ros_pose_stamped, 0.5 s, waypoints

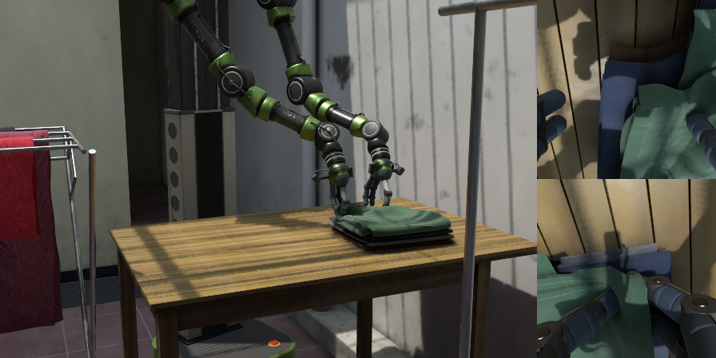R 566 82 872, 3 10 -99, -92 39 1, 0, tips 0 -10 145, 12 6 146, -12 5 147. L 598 211 875, -3 -10 -99, 93 -36 1, 100, tips 0 59 145, 12 -57 147, -12 -57 147. Base. Camera 1918 -1272 1328, -77 61 -18, 62 78 -1
right_pose: {position: {x: 0.5655, y: 0.0820, z: 0.8716}, orientation: {x: -0.550, y: 0.833, z: 0.034, w: 0.042}}
right_gripper: {position: 0.0000}
right_thumb: {thumb_x: 0.0000, thumb_y: -0.0102, thumb_z: 0.1446}
right_index: {index_x: 0.0115, index_y: 0.0064, index_z: 0.1465}
right_middle: {middle_x: -0.0115, middle_y: 0.0053, middle_z: 0.1473}
left_pose: {position: {x: 0.5978, y: 0.2108, z: 0.8746}, orientation: {x: 0.825, y: 0.563, z: -0.042, w: 0.033}}
left_gripper: {position: 0.0996}
left_thumb: {thumb_x: 0.0000, thumb_y: 0.0595, thumb_z: 0.1453}
left_index: {index_x: 0.0115, index_y: -0.0573, index_z: 0.1468}
left_middle: {middle_x: -0.0115, middle_y: -0.0573, middle_z: 0.1467}
base: {forward: 0.0000, left: 0.0000, turn_left: 0.000}

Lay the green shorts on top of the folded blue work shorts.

right_pose: {position: {x: 0.5653, y: 0.0820, z: 0.8710}, orientation: {x: -0.550, y: 0.833, z: 0.035, w: 0.042}}
right_thumb: {thumb_x: 0.0000, thumb_y: 0.0050, thumb_z: 0.1377}
right_index: {index_x: 0.0115, index_y: -0.0054, index_z: 0.1411}
right_middle: {middle_x: -0.0115, middle_y: -0.0090, middle_z: 0.1405}
left_pose: {position: {x: 0.6175, y: 0.2437, z: 0.9649}, orientation: {x: 0.825, y: 0.564, z: -0.028, w: 0.024}}
left_gripper: {position: 0.1000}
left_thumb: {thumb_x: 0.0000, thumb_y: 0.0594, thumb_z: 0.1456}
left_index: {index_x: 0.0115, index_y: -0.0581, index_z: 0.1466}
left_middle: {middle_x: -0.0115, middle_y: -0.0577, middle_z: 0.1466}
base: {forward: 0.0000, left: -0.0001, turn_left: 0.001}
